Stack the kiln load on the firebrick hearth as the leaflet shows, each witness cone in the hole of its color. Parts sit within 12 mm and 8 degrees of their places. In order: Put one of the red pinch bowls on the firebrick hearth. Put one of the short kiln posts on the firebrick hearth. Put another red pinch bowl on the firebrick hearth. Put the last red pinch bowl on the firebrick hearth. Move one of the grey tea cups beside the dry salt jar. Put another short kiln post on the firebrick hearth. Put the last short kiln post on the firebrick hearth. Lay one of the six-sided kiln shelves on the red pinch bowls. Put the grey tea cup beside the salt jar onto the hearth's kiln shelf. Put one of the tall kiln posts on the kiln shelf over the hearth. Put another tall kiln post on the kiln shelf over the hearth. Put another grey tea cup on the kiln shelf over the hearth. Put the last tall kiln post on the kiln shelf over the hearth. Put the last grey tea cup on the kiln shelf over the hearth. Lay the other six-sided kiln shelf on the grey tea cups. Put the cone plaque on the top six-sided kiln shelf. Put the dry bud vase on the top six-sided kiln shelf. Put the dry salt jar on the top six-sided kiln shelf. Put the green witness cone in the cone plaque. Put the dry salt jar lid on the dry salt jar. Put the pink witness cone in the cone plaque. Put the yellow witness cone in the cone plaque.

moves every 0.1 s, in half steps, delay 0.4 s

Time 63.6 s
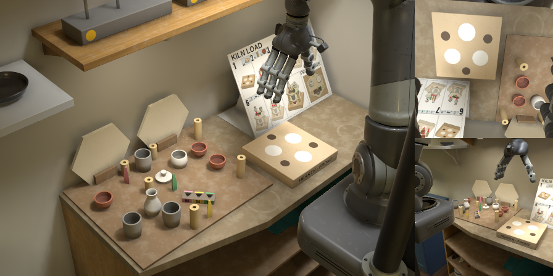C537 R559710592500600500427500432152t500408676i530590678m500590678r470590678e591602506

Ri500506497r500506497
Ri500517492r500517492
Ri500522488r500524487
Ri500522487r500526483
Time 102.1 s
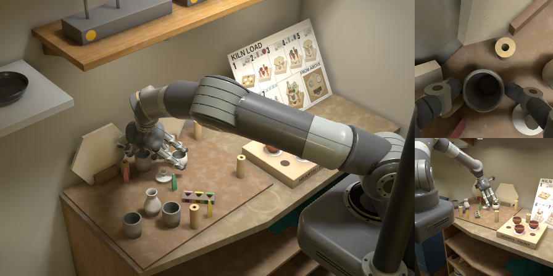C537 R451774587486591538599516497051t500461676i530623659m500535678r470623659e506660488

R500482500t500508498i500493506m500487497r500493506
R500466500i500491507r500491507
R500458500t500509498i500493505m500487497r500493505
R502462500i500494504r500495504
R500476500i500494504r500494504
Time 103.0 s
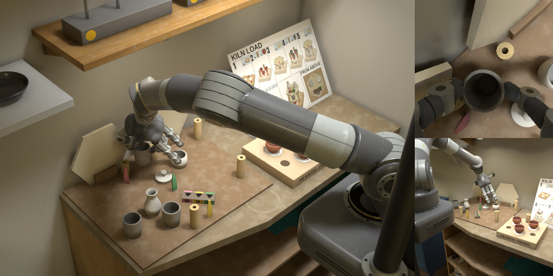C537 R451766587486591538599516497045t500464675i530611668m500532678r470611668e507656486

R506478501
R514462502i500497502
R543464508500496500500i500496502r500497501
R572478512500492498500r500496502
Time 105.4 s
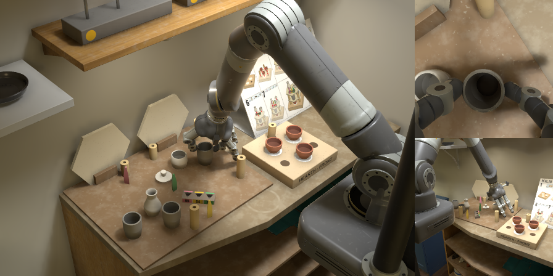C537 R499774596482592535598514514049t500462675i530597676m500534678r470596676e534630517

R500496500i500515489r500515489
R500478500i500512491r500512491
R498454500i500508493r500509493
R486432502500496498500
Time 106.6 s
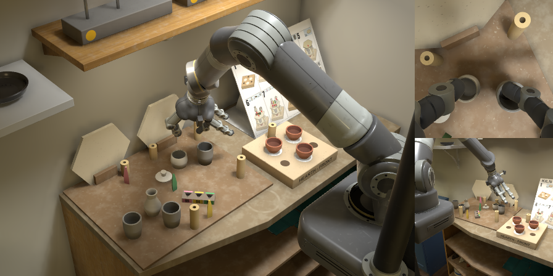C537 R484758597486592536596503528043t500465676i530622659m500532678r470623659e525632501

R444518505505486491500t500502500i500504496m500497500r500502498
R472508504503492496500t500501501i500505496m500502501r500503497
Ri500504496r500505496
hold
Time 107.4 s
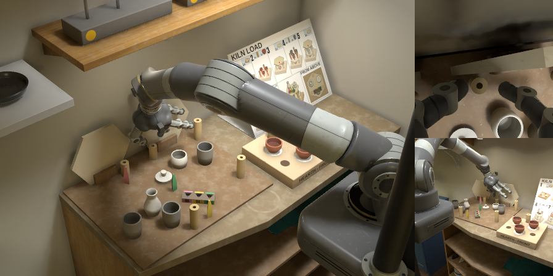C537 R458766600494591540585484550037t500468676i530622660m500529678r470624658e509657498

R500550502t500504499i500503497m500495499r500499501
R500546500t500503500i500504496m500498500r500501499
R500528498t500505500m500496500
R500510500m500497501
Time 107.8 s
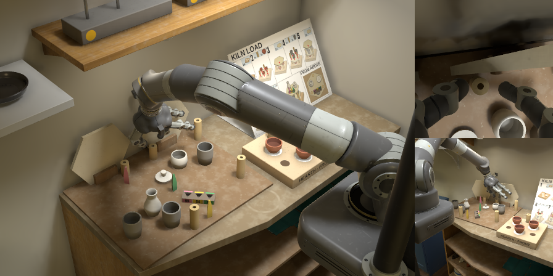C537 R458771600494591540585484550033t500470676i530620661m500527678r470623658e508660499

Rt500504500m500497500
Rt500501500m500499500
R502500500t500505498i500503497m500492497r500498502
R502496500t500509497i500499501m500486495r500495504
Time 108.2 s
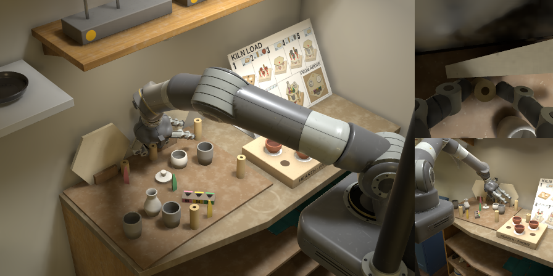C537 R457778600494591540585484550026t500474676i530620661m500523678r470624657e506664500

R500482500t500511496i500495504m500484494r500493506
R500466500i500493505m500485495r500492506
R500458500i500493505r500492506
R500460500i500493505r500492506
R500476500t500511497i500492505r500492505
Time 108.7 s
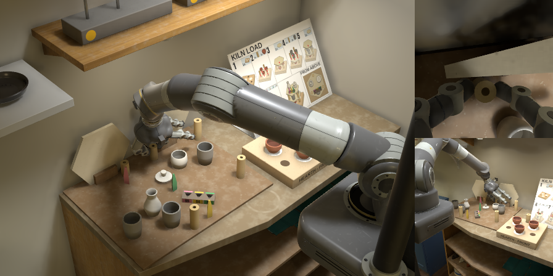C537 R458778600494591540585484550021t500476675i530618663m500521677r470622658e507663500

Ri500494503r500492505
R500500500i500497502r500492505
Ri500496502m500485495r500492504
R500496500i500495503r500492504
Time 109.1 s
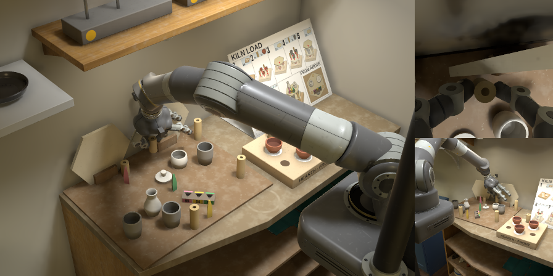C537 R458769600494591541585484550020t500477675i530609669m500520677r470612667e508658499

R500476500i500497501r500493504
R506454499i500497501r500495503
R533444493500510500500
R563448489500520500500i500496502r500497501
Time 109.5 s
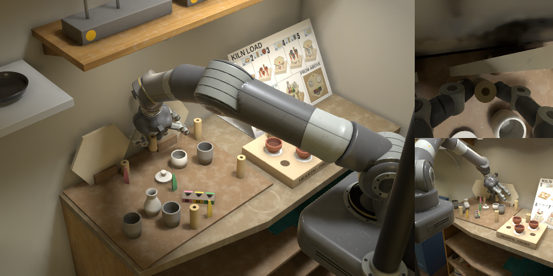C537 R458769600494591540585484550020t500477675i530604672m500521677r470603672e508658499

R587468486500526500500i500496502
R599490485500530500500
R603500484498532500500
R605500486500532500500
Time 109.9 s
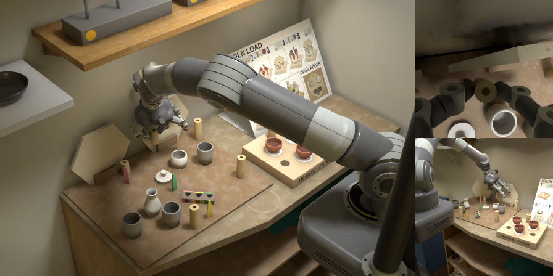C537 R462759599496591541588484545020t500477675i530599674m500521677r470596676e511650494

R607502486500532498500
R605502484500532498500
R605502484500534498500
R605502484500534500500
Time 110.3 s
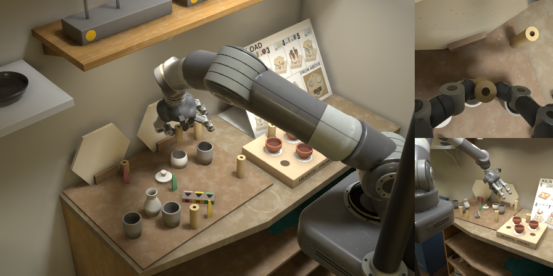C537 R484756596503591541596485525020t500477675i530596676m500521677r470594676e514643488

R603502486500532500500
R603502486498532498500
R605500486498532498500
R605500484500532500500
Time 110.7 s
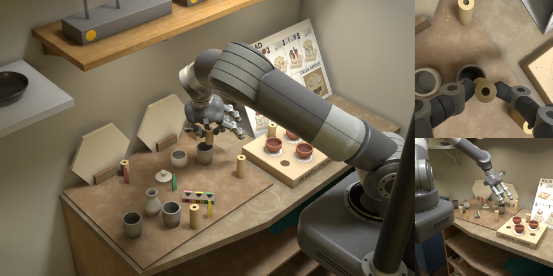C537 R507757593513591539599485501020t500477675i530596676m500521677r470594676e516640484

R605502484500532500500
R603502486500532498500
R601506486500532498500
R597514487500530500500
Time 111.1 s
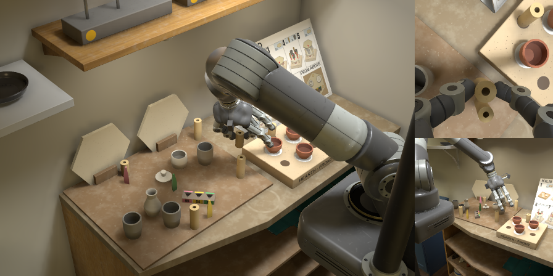C537 R531757590522592534596486477020t500477675i530596676m500521677r470594676e518638485

R567538491500520500500
R534560495500510498500
R510558499500504498500
R500538498t500508497i500499500m500488496
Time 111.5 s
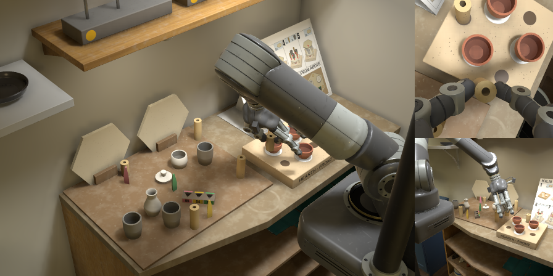C537 R553758586529592528588486454020t500477675i530596676m500521677r470594676e519637489

R500516498t500503499m500496499
R500502500t500499500i500501500m500501500
Rt500498500i500501500m500502500
Rt500497500m500503500
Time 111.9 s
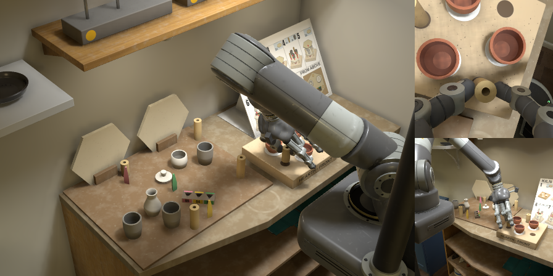C537 R560768585531592525584486448020t500477675i530596676m500521677r470594676e517642495

Rt500495500m500504500
Rt500493500i500514492m500506500r500514493
Ri500517490m500504500r500520489
Ri500516490
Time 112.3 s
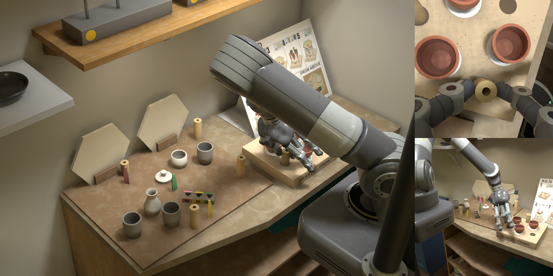C537 R560770585531591526584486448024t500476675i530596676m500523678r470594676e516643496

R500496500i500516489r500515490
R500474500i500513490r500511492
R494454499500498500500r500509493
R465446497500492502500i500503497r500506495
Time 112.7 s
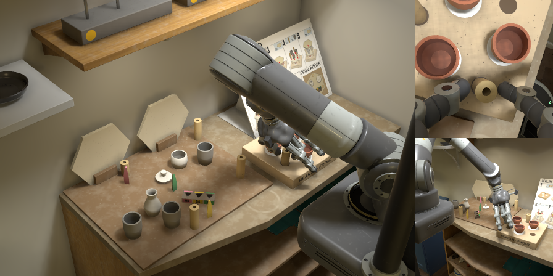C537 R560770585531591526584486448035t500470676i530606671m500528678r470605671e516643496

R433452497501484506500i500505496
R409474496499478506500m500501500
R398496495499474506500i500503497
R393506496501474508500
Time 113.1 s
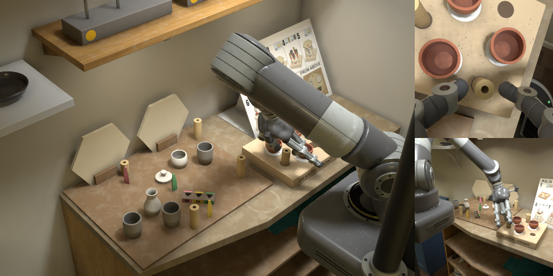C537 R559764585530592526585486449037t500468676i530621660m500529678r470622659e518638490

R393506496501474510500
R395506496499474508500
R395506496499474508500
R393506496501474510500
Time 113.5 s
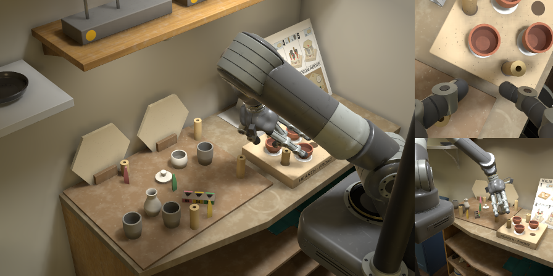C537 R538759584521593530593491465038t500468676i530625657m500530678r470625657e520636483

R392506494501472510500
R394506494499472510500
R395506498499474510500
R395506498501474510500
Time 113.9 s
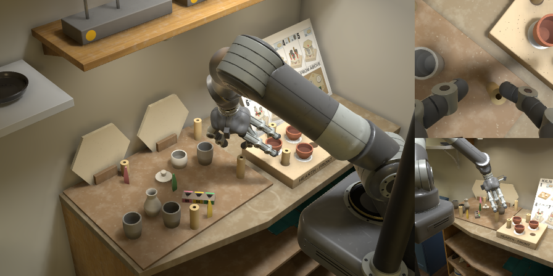C537 R518760583511594533598495481038t500468676i530625657m500530678r470625657e519636482

R395506496501474510500
R395506496499474510500
R395506498499474510500
R395506498499474510500
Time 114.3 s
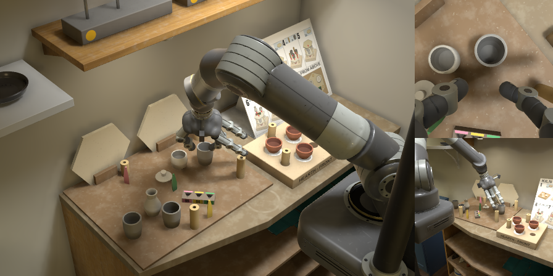C537 R494762582498594534600502501038t500468676i530625657m500530678r470625657e519637484

R395506496501472510500
R397508498501474510500
R399506497499476510500
R417506499499478508500
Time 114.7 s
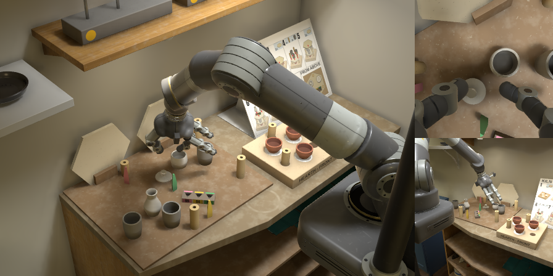C537 R470763581485593532597508521038t500468676i530625657m500530678r470625657e517640488

R441502500501484506500
R470502500501492504500
hold
hold
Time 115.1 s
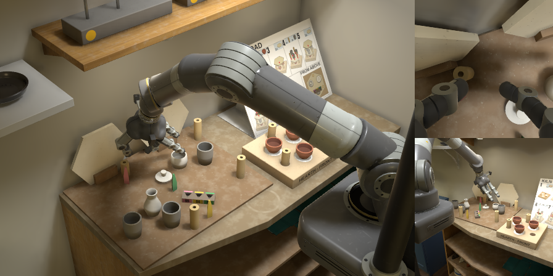C537 R446765580474592528591514540038t500468676i530625657m500530678r470625657e514646494

hold
hold
hold
R500522500t500501500m500499500
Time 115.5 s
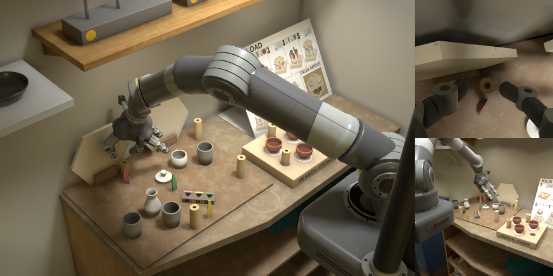C537 R438765580469591526587516546038t500468676i530625657m500530678r470625657e512649497

R500544500t500505499i500497503m500493498r500498502
R500552500t500501500i500500501m500498500r500499500
R500544502t500505499i500496504m500493499r500497502
R502528502t500504500i500501499m500498501r500501499
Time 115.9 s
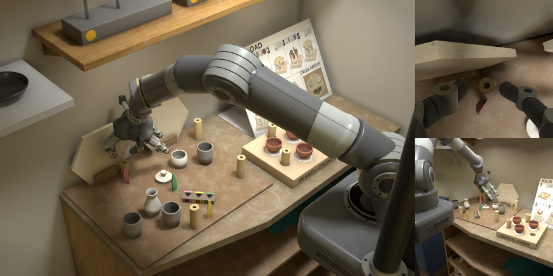C537 R438767580469591527587516546038t500468676i530625657m500530678r470625657e512650498

R500510500t500503501m500497501
Rt500503501m500498501
R500500498t500504501m500496501
Rt500502499m500497499
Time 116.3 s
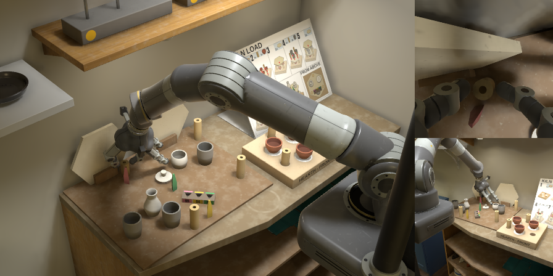C537 R438776580469591526587516546028t500473675i530622659m500524677r470619662e510655500

R500498500t500506498i500497503m500490497r500499501
R500484500t500510496i500493506m500484493r500495504
R500466500t500510496i500493506m500483493r500492507
R500456500t500511497i500492506m500483494r500491507
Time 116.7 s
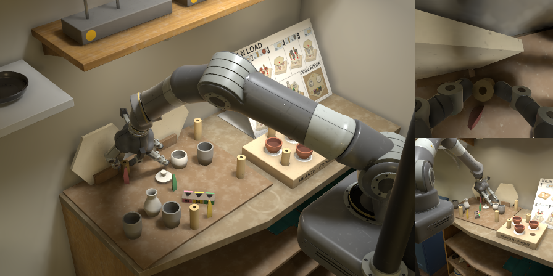C537 R438776580469591527587516546024t500475676i530625657m500522678r470623659e510655500

R502460500i500492506r500492506
R502478502i500492506r500492505
R500492502i500492505r500494504
Ri500492505r500494503
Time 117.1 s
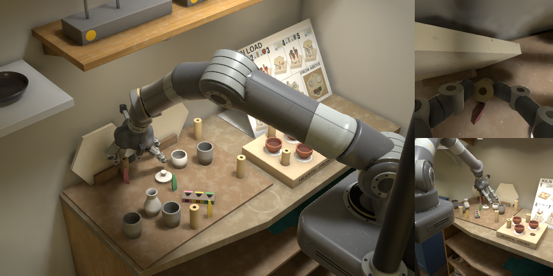C537 R438772580469591527587516546021t500476675i530618663m500520677r470616664e511653499

Ri500494504r500494503
R500496500i500493504m500482493r500495503
R502474500i500495502r500494503
R506452501500502500500
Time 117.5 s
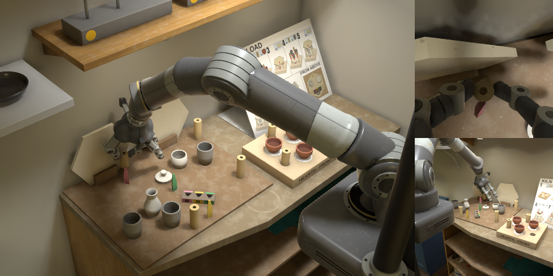C537 R438767580469591527587516546021t500477675i530607670m500521678r470607671e512650498

R535442505500510500500i500497501
R566446511500518500500i500495502r500496501
R589464516500524500500
R601484519500528498500
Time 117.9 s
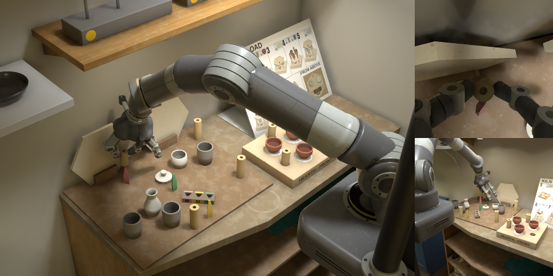C537 R438762580469591527587516546021t500477675i530600674m500521678r470599675e513647497

R606496520500530498500
R605498518500530498500
R608496520500530498500
R608496520500530498500
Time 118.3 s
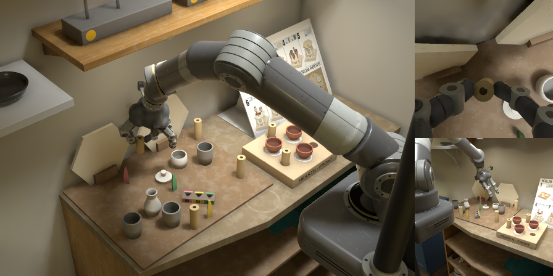C537 R457754583474591532594516530021t500477675i530596676m500521678r470595676e519637492

R608498520498530498500
R606496520500530498500
R608496520500530498500
R605496518500530498500
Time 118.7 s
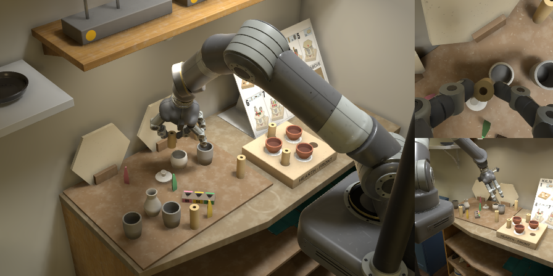C537 R480753588482591536598516508021t500477675i530595676m500521678r470595676e524631490

R608496522500530498500
R606496522500530498500
R606496520500530498500
R605498518500530498500
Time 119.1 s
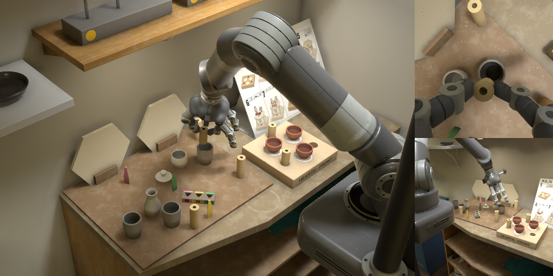C537 R501753592490592539598516489021t500477675i530595676m500521678r470595676e527628490

R608498520500530498500
R608496522500530498500
R606496522500530498500
R606496520500530498500
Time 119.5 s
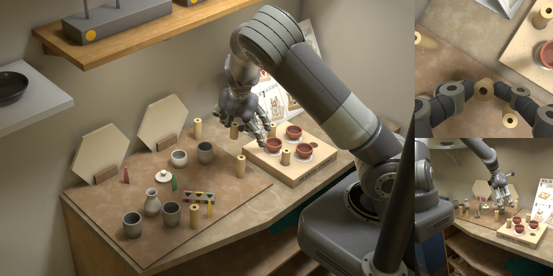C537 R525752596499592540593515467021t500477675i530595676m500521678r470595676e530626492

R606496520500530498500
R606496520500530500500
R608496520500530500500
R606500520500530498500
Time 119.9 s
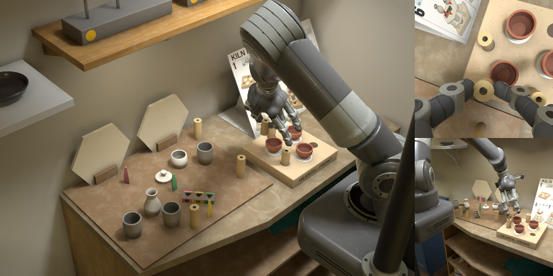C537 R548751601509592538583515446021t500477675i530595676m500521678r470595676e531626497

R595520519500528498500
R579544516500522498500
R550566509500514498500
R519576504e514522557
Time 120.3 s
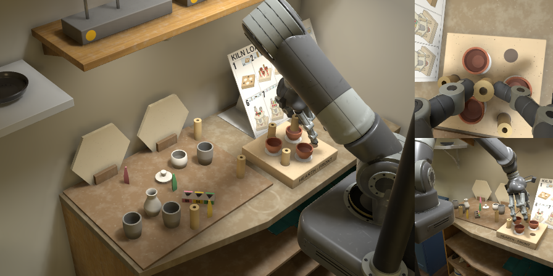C537 R572750606517592535569514429021t500477675i530595676m500521678r470595676e532627506

R500562498e514514541
R496538499t500507497m500486495e507508523
R498516498t500502499m500495498e503504510
Rt500499500m500501500e502500502
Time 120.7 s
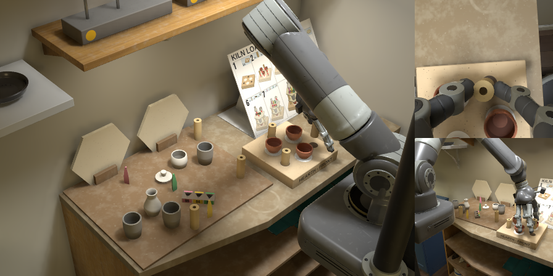C537 R587762609523592532558513419020t500477675i530595676m500521678r470595676e533633520

Rt500498500m500502500
Rt500497500m500503500
Rt500496500m500504500
Rt500494500i500514493m500506500r500513493
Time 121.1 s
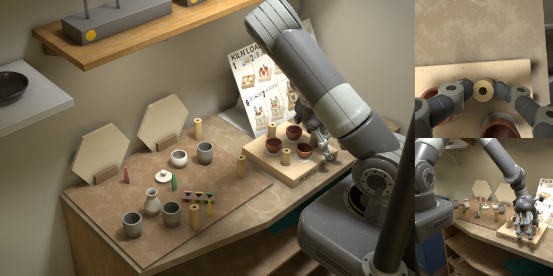C537 R587769608523592532558514420023t500476675i530595676m500522678r470595676e535635526

Ri500520489r500520489
Ri500519488
R500496500i500515489r500516489
R500484500i500511492r500511492
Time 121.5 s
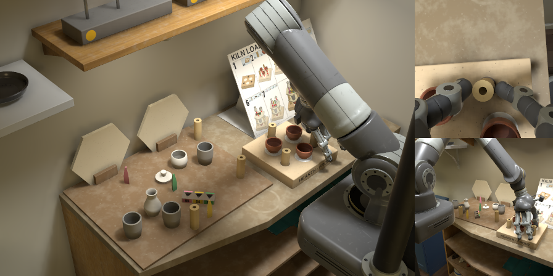C537 R586769608523592532558514420029t500472676i530596676m500525678r470595675e535635526

R500472500i500507494r500508493
R500466500i500503497
R500468500i500502498r500501499
R500482500r500503497
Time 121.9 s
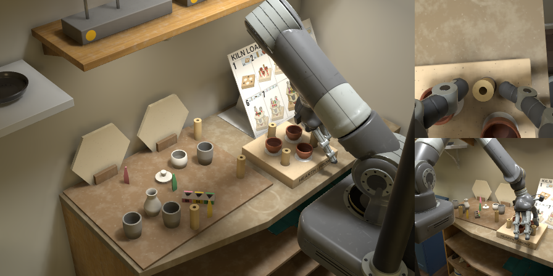C537 R586767608523592532558514420037t500468676i530621660m500529678r470620661e535635525

R500494500r500503497
Ri500505496r500505496
Rr500503497
Rm500501501r500505496
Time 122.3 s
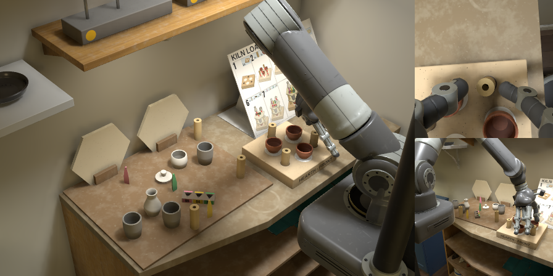C537 R586761608523592532558514420037t500468676i530621661m500529678r470620661e534633522

Rt500486503i500500499m500514502r500503497
Rt500457503i500497502m500534502r500502498
Rt500430491i500495503m500564494r500503496
Rt500430481i500495503m500563488r500502497
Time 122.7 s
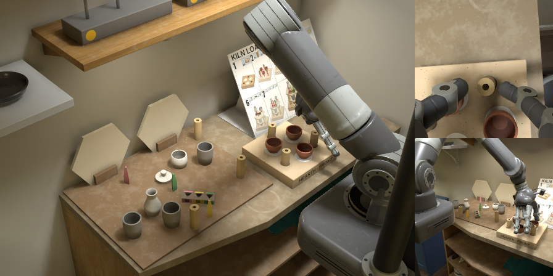C537 R586761608523592532558514420038t500468676i530625656m500529678r470620661e534633521

Rt500450478m500554479r500503496
Rt500472483m500531483r500503496
Rm500515490r500503497
Rt500493495r500503496
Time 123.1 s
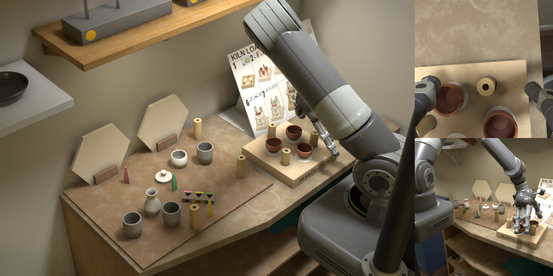C537 R586761608523592532558514420152t500409673i530620660m500588676r470619662e534633521

Rt500498498r500503497
Rt500498497r500504495
Rt500499499r500504495
hold
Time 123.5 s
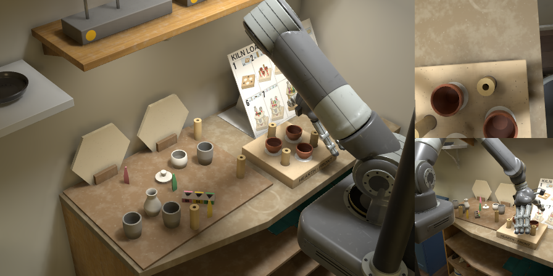C537 R586761608523592532558514420152t500383658i530619660m500617661r470616664e534633521

Rr500506494
Rr500505495
R500498500r500506494
R500480500r500505495
R500456500r500506494
R498428498r500505495
R494408497500498500500r500506494
R470412490502490502500r500505495
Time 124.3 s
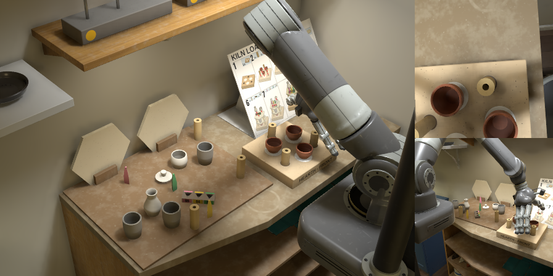C537 R586761608523592532558514420152t500380656i530619660m500617661r470615665e534632520

R441430480504482503500r500506494
R417458471506474503500r500505495
R402486465509470505500r500506494
R398502463511468505500r500505495
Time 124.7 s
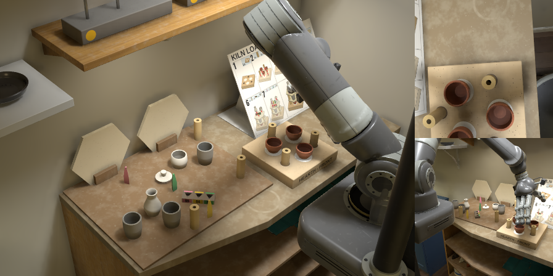C537 R586746608523592533559514420152t500380656i530619660m500617661r470615665e534628512

R398506463511466505500r500506494
R400508463510464503500r500506494
R402508463510464503500r500504495
R404508464512464502500r500504495
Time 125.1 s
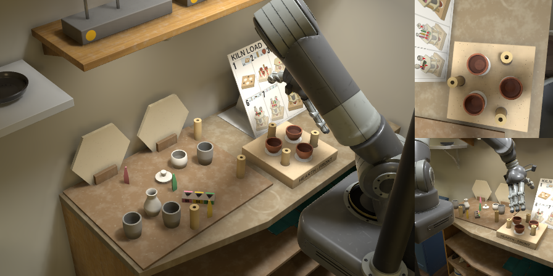C537 R566737601511590542573521435152t500380656i530619660m500617661r470615665e539618492

R406510464512464502500r500504495
R411512466514466500500r500505495
R417510469514468498500r500506494
R417508469514468498500r500505495e535488534
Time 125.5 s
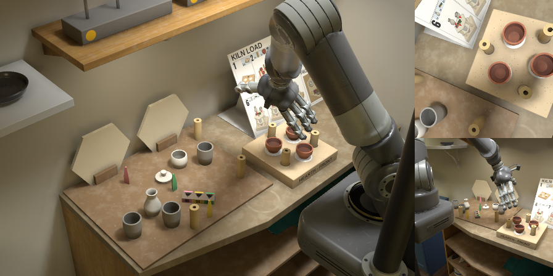C537 R546738594499587549586526456152t500380656i530619660m500617661r470615665e546612486

R415510467516466500500r500506494e518496530
R417510467518466500500r500505495e496504519
R419514467520468497500r500506494e477512509
R421514466520470495500r500505495e464516503
